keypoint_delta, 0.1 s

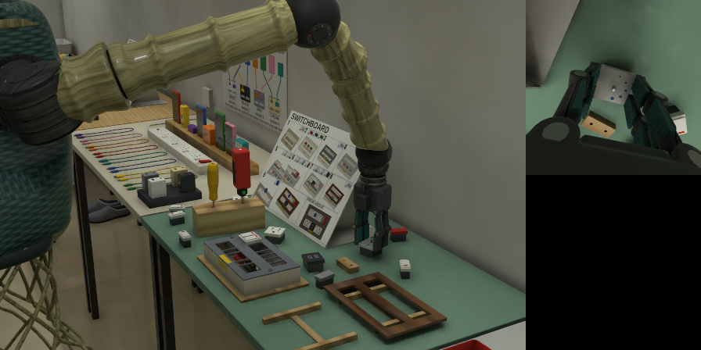R 259 743 1658, 0 100 0, 72 0 -69, 44. Base. Camera 789, -1 32 95, 100 2 0

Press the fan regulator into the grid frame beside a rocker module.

R490465498503499490494499510 B500500500
